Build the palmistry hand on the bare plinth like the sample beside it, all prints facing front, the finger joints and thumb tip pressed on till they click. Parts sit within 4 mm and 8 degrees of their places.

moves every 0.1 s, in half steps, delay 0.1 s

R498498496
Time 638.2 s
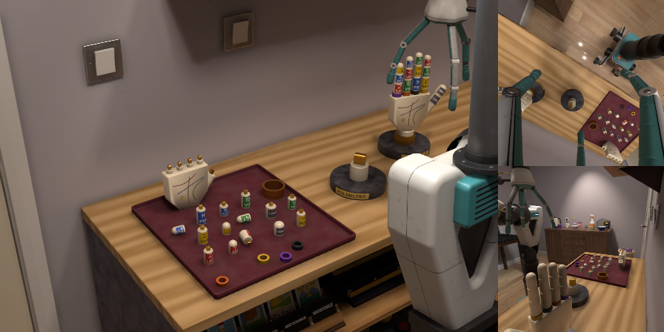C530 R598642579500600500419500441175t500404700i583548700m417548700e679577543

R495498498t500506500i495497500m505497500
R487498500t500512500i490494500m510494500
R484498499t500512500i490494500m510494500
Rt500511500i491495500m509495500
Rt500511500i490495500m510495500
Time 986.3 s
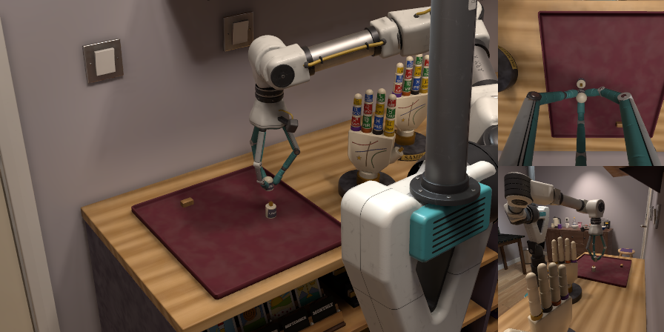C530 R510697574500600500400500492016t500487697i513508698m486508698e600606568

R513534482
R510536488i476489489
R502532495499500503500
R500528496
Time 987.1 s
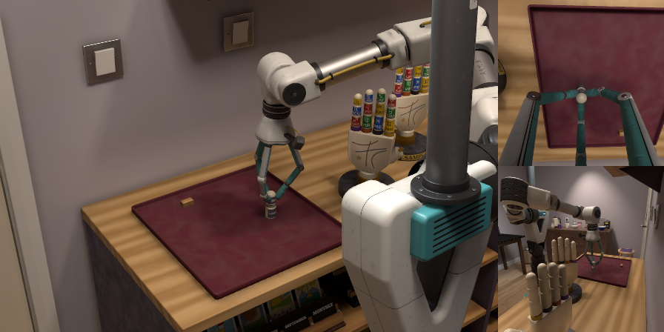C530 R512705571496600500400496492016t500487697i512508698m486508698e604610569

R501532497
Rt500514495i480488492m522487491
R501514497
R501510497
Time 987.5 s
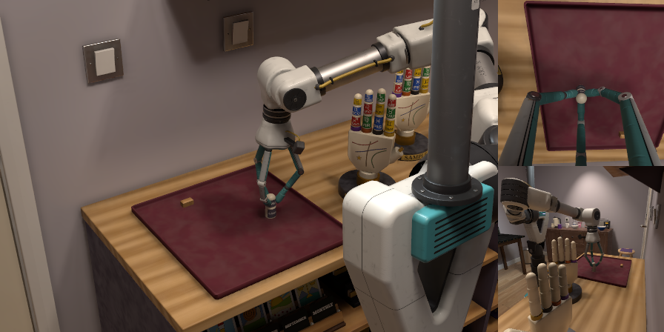C530 R512707571495600501400496492016t500487697i512507697m486508698e604611569

R501504497
R501500497
R501498497
hold
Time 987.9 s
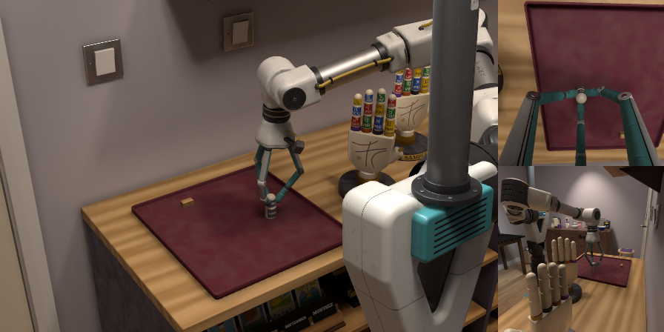C530 R512707571496600500400496492016t500486697i513507698m486507698e604611569

hold
hold
hold
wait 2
R503478496
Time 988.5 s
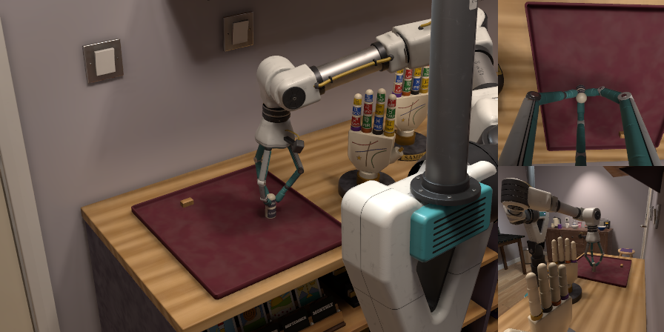C530 R512707571496600500400496492016t500486697i513507698m486507698e604611569

R507454496
R529428495503508505500
R554416491504516509500e588472483
R586418489506528517500e634482474
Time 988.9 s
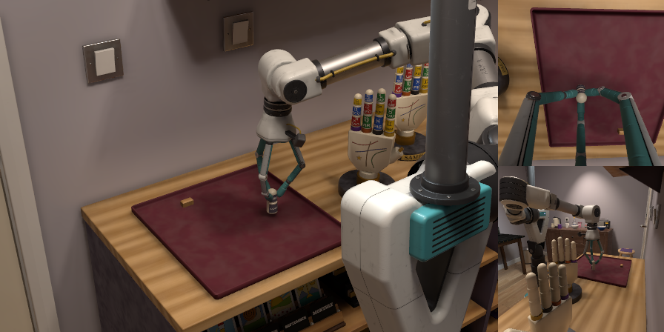C530 R513702571496600500400496493016t500486697i513507698m486508698e606609568

R612428487506534521500
R627436486505538524500
R632438488503540525500
R632442491502540526500
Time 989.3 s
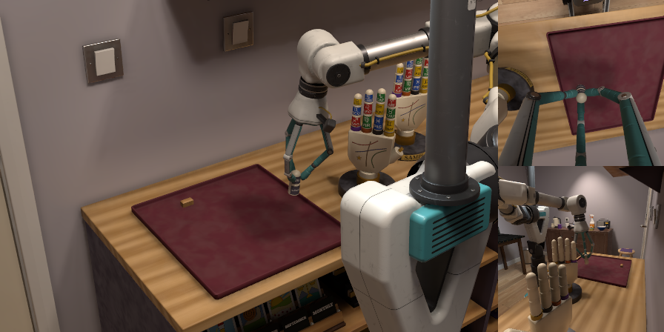C530 R528690570485599506402485509016t500486697i513507698m486508698e630608563

R630446496500540527500
R629452503500538527500
R631454511500538527500
R630460518498538528500
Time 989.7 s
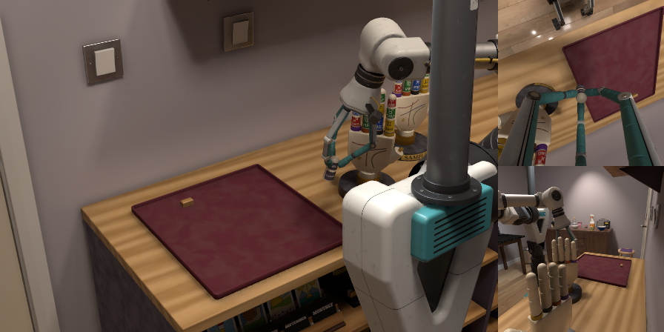C530 R548681570472595511410470530016t500486697i513507698m486508698e659620549

R630462527496538529500
R629468535495536529500e594618369
R629472543495536529500e570618376
R629476548493536530500i478489491m521487491e553612382
